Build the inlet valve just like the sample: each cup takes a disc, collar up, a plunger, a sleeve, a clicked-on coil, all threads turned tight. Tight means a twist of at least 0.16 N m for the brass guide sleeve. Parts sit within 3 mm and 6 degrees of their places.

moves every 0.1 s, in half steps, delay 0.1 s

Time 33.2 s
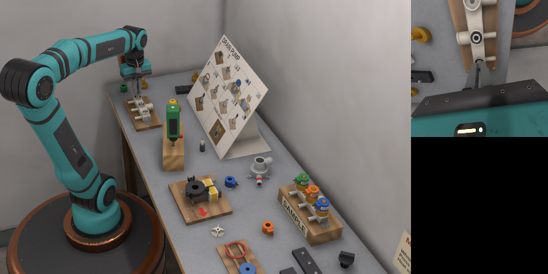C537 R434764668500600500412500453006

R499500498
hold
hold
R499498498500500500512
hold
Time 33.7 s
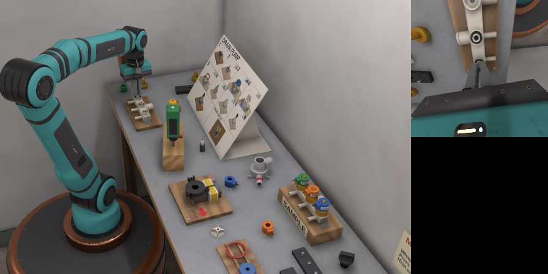C537 R434765668500600500412500453007

hold
hold
R499490498
R499472498
R503456503500502500500
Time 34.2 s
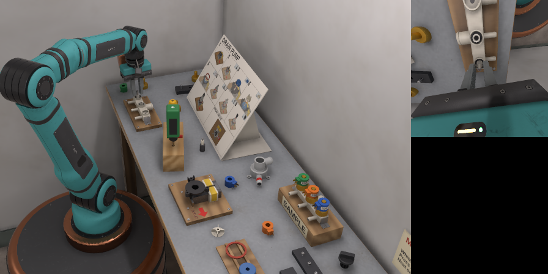C537 R434764668500600500412500453018

R510446509500504500500
R537450528500508500500
R579458557500510500500
R612472580500514500504
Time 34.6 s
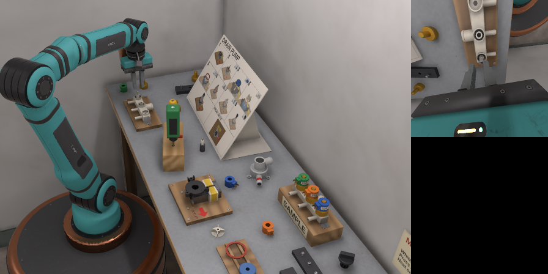C537 R436757669500600500411500455018

R625484592500514500500
R624500590500514500500
R620516585499514498500
R608536575499512498500
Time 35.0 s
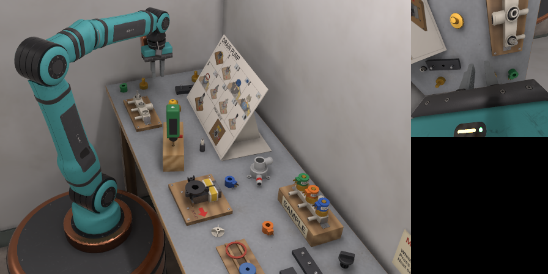C537 R456753684499600500407499462022

R587552562501508497500
R564556546502506499500
R542550530
R526536517
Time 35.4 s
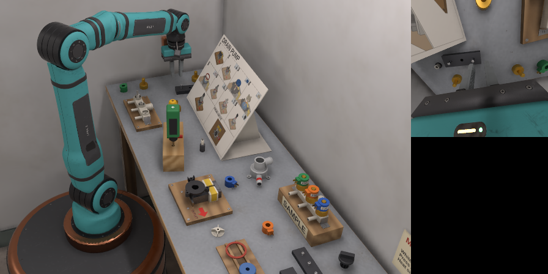C537 R472761695500600500405499468022

hold
hold
hold
hold
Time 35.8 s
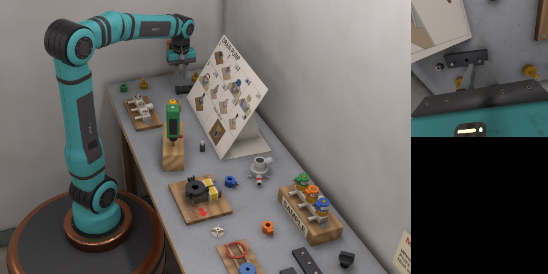C537 R475766698500600500405500468022

R498518501
R498536501
R500546500
R499542498
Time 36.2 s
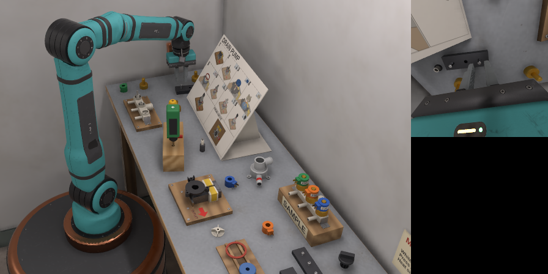C537 R475769698500600500405500468022

R499530496
R499518498
R499508498
hold
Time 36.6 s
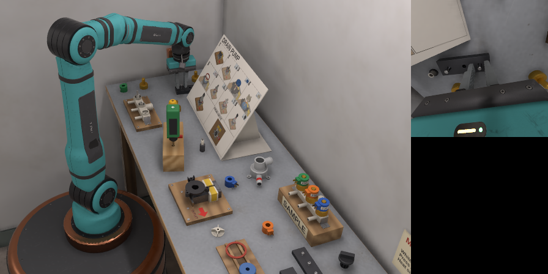C537 R475775698500600500405500468022

hold
R499498498500500500478
hold
hold
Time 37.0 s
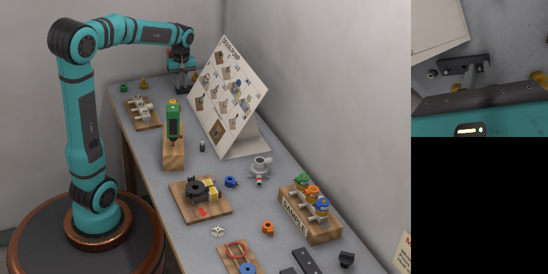C537 R475775698500600500405500468009

hold
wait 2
R497482499
R497462497
R488430487
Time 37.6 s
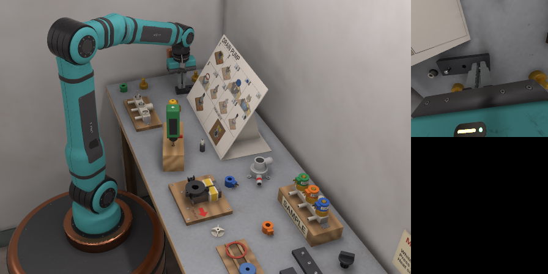C537 R475774698500600500405500468006

R479408474500498500500
R454398445
R433404419
R413426395500498500500
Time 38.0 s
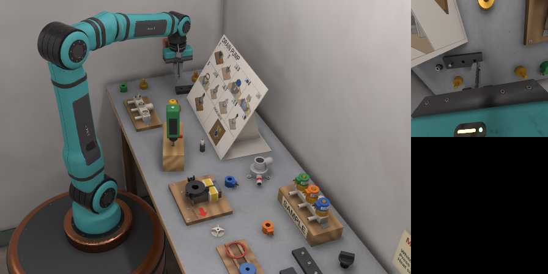C537 R471759692500600500405500468006

R401452382500496500500
R396480376
R397500377
R405518387498498501500
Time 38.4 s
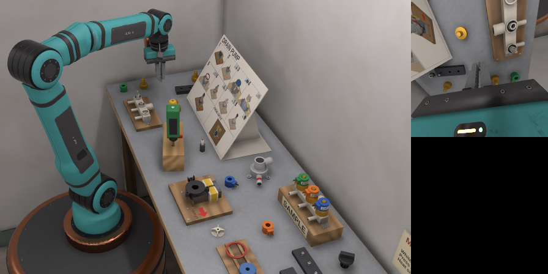C537 R454752673500600501406501466006

R418530403
R438532426
R458530448
R475518471
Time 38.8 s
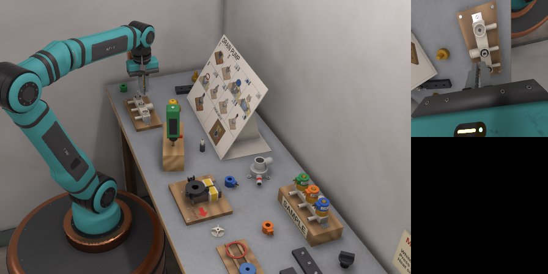C537 R441756657500600500406500465006

hold
hold
hold
R499508498
R499516498
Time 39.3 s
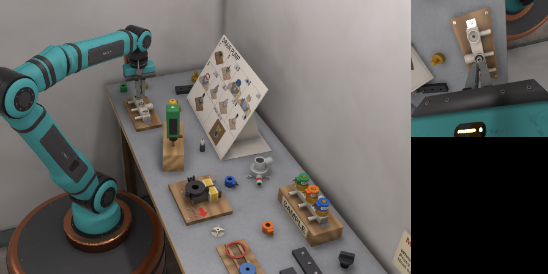C537 R439758655500600500406500465006

R499520498
R500520500
R500518500
R500518500
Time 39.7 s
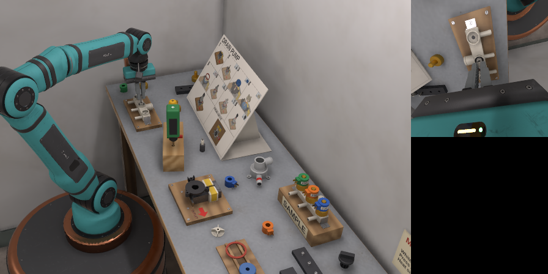C537 R439761654500600500406500465006

R499516498
R499514498
hold
hold
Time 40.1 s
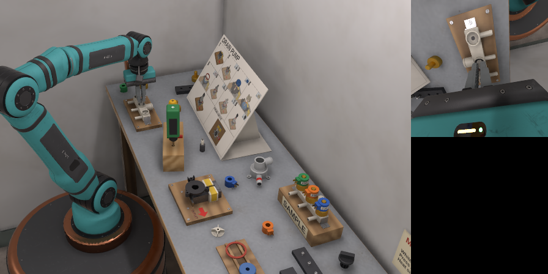C537 R439764654500600500406500465006

hold
R500500500500500500512
hold
hold
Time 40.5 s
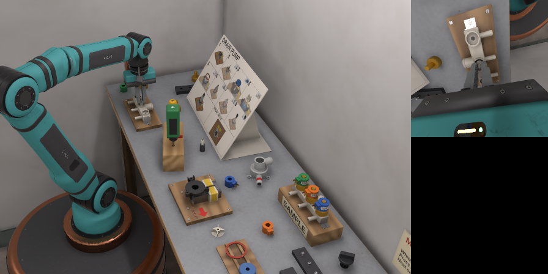C537 R439765654500600500406500465018

hold
R497494499
R497478499
R501460502500498500500
R513450521500488500500
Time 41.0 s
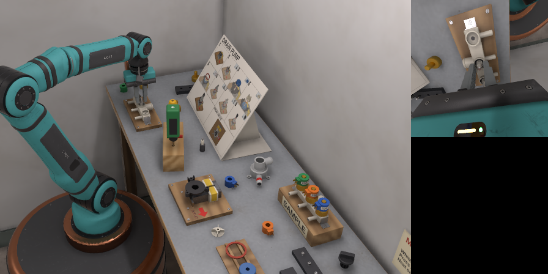C537 R439764655500600500406500465018

R526448543497476499510
R546454578497458497500
R563462604494442496500
R577470622494430496500
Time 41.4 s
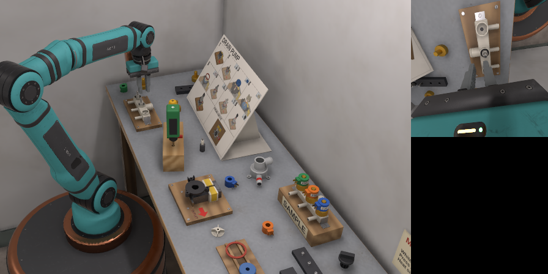C537 R443756661501600499411500454018

R585476627495424498500
R593480624494420500500
R600482620490418502500
R607488610484420504500
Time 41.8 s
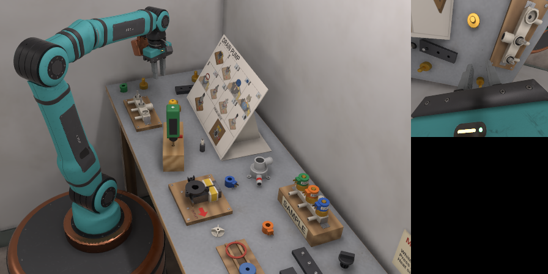C537 R457751682503600496439499421028

R614496601481424506500
R623508591477436507500
R630522577480450508500
R630540560484474509500
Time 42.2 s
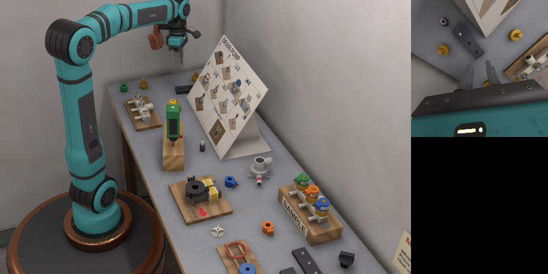C537 R476750700503599487480488403028

R623558543490498508500
R604572523494518507500
R584578510498530505500
R556570499501526502500
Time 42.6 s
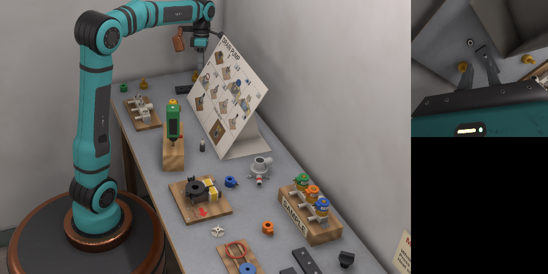C537 R497759709498598480488480403028

R536554494500518500500
R517532493
hold
hold
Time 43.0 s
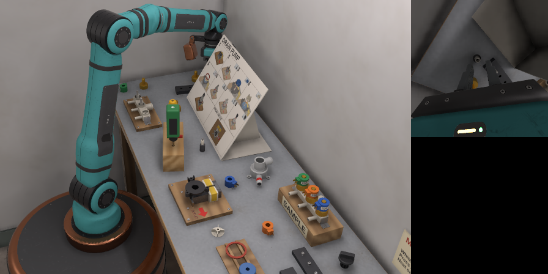C537 R505770709495598479477479405028

hold
hold
R497516499
R497532499
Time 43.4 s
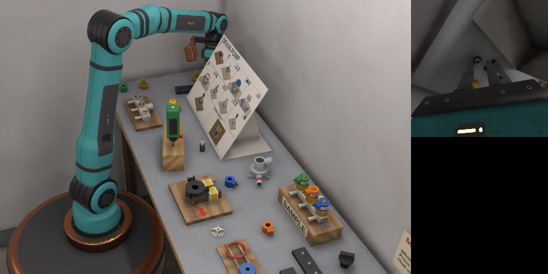C537 R506771709495598479476479405028

R498540501
R498532501
R497518499
hold
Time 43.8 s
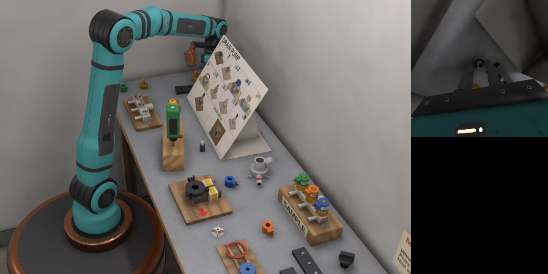C537 R505777709495598479476479405028

hold
hold
R499498498502500499472
hold
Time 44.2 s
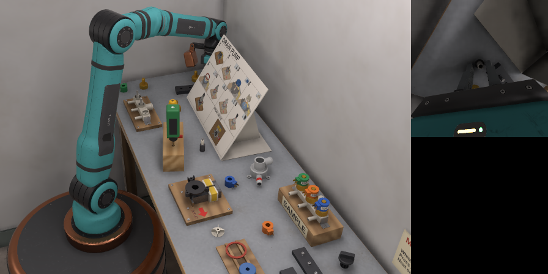C537 R505778709495598479476479405026

hold
R500500500
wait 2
R498480501
R494458500499496498500
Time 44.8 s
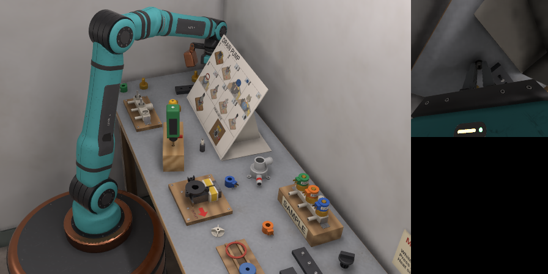C537 R505777709495598480476479405013

R475426503499482496500
R453404502499470492500
R424396487500462489500
R401400468502464488500
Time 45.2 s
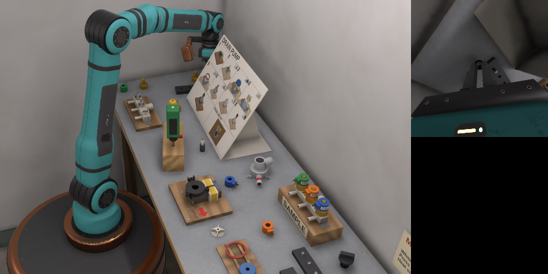C537 R502768710499598479484479404013

R388418441509474490500
R386438419515486494500
R390460398521500498500
R397476384522510502500
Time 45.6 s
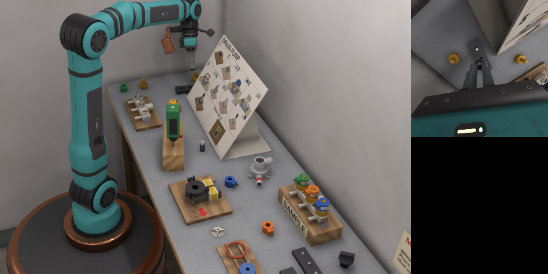C537 R484753702508598484499484401013

R403490375523518504500
R409498369519524505500
R413506363514526507500
R415512362507528508500
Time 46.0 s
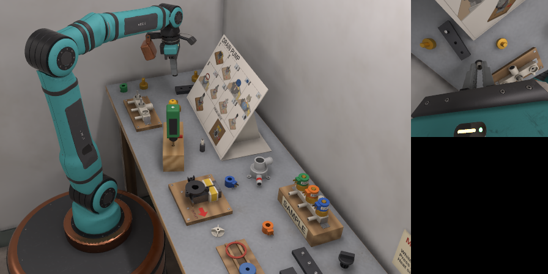C537 R467750681507600496491497400013

R416520361505528507500
R420528364502526506500
R428538378500522506500
R439544397500516504500
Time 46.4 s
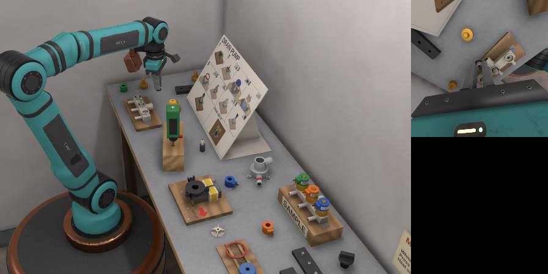C537 R453754658503600500475501403013

R455542425
R470534447499504503500
R484520470
R492510486
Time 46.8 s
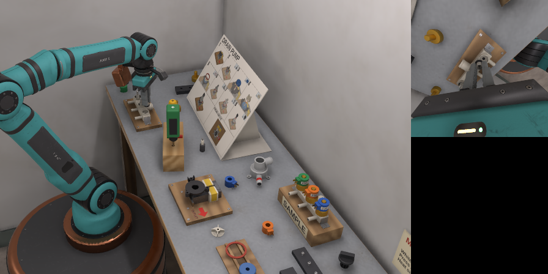C537 R444761642500600500468500405013

hold
hold
hold
hold
R500506500
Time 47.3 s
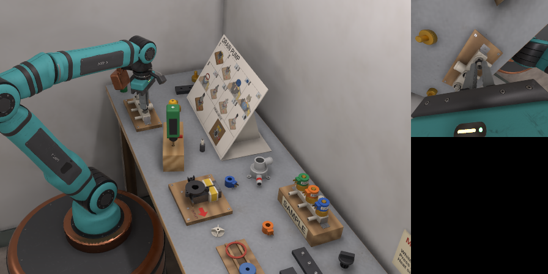C537 R443762641500600500468500405013

R500514500
R500520500
R500518500
R500518500
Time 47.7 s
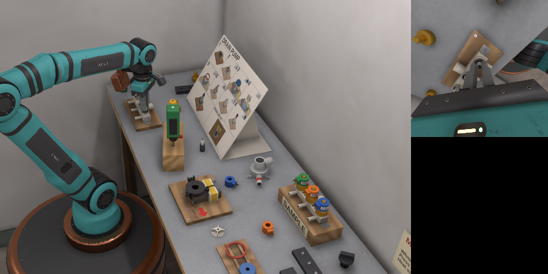C537 R444765642500600500468500405013

R500516500
hold
hold
R499500498
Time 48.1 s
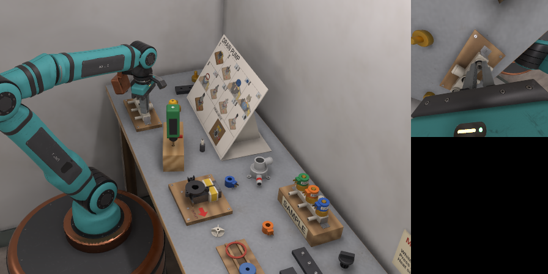C537 R444767642500600500468500405013

hold
hold
R500500500500500500511
hold
hold
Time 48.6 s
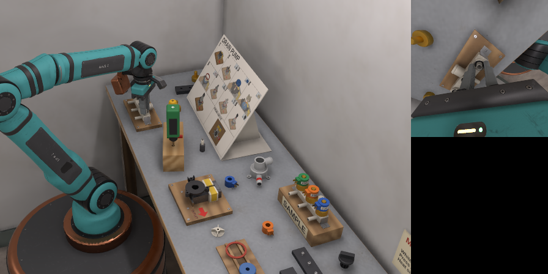C537 R444767641500600500468500405024

hold
R500490500
R500472500
R507456512501508497500
R522446534500520496500
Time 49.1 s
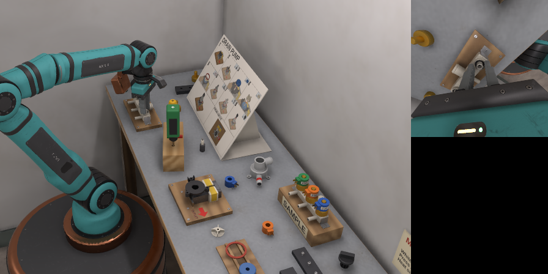C537 R444766642500600500468500405024

R543448565498534494500
R561452594495548493500
R571462614494556491500
R576468625494560490500
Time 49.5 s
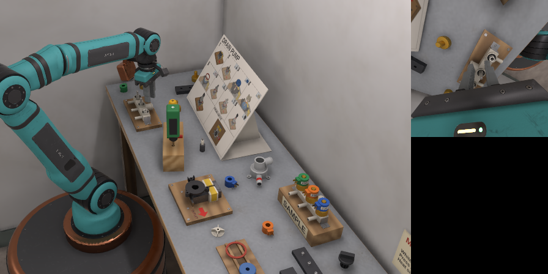C537 R450757650503600498452500412024

R578476626494562490500
R580480625493562492500
R583488622493562494500
R585494621493560494500
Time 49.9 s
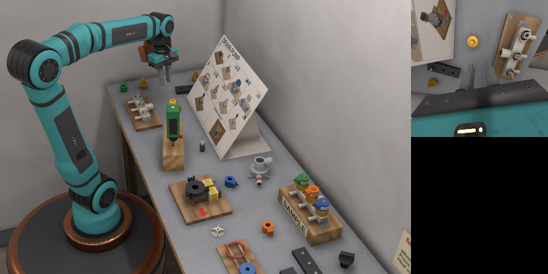C537 R463753672506599492424500435024

R588506613493558494500
R594522605493556494500
R591540587494548496500
R583556562497536497500
